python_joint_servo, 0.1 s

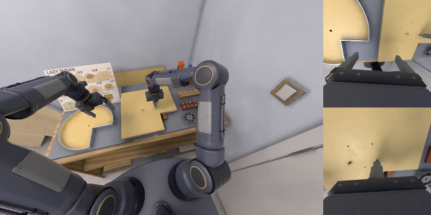R joints -8 46 13 83 -32 63 35, 530 -91 98, 0 0 -100, 1 -100 0, 0. L joints -19 21 -25 93 4 67 -6, 464 212 203, 0 -26 -97, 0 -97 26, 110. Torso joints 503. Base. Head -14 52. Camera 46 -18 690, 60 -15 -79, -24 -97 0
right.servo_j([-0.139, 0.801, 0.222, 1.445, -0.566, 1.091, 0.609])
right.gripper.move(0.000)
left.servo_j([-0.337, 0.371, -0.443, 1.624, 0.075, 1.172, -0.105])
left.gripper.move(0.110)
torso.move(0.503)
base.move(0.000, 0.000, 0.000)
head.move(-0.243, 0.906)

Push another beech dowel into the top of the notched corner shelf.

right.servo_j([-0.139, 0.808, 0.219, 1.447, -0.568, 1.083, 0.612])
